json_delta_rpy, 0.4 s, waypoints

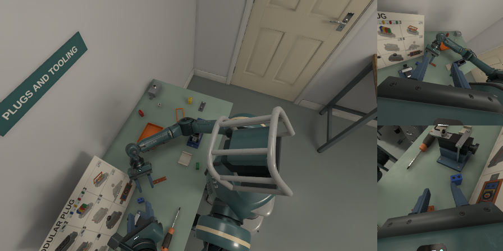R 426 108 69, -48 56 -68, 76 65 0, 50. L 323 238 417, 51 -64 -58, -59 -75 31, 55. Base. Camera 162 270 1096, 15 -48 -86, -95 -32 2

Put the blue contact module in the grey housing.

{"right": {"position": {"x": 1.9, "y": 3.9, "z": 5.7}, "rotation": {"roll": -1.2, "pitch": -1.0, "yaw": -0.1}}, "left": {"position": {"x": -0.1, "y": -0.3, "z": 0.0}}, "base": {"forward": -0.1, "left": 0.0, "turn_left": 0.0}}
